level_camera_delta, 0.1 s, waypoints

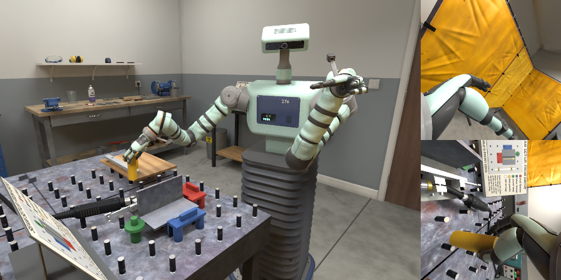R -323 365 985, -49 82 30, -51 1 -86, 30, tips 13 18 104, 18 60 105, 3 60 105. L 278 47 592, -86 8 -50, -50 5 87, 81, tips 13 10 103, 18 -89 104, 3 -89 105. Base. Camera 1313, 0 28 96, 100 1 0

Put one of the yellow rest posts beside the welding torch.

R503520465500497500485t501513497i500492498m500494498 L500500500500501500500t500500500 B500500500
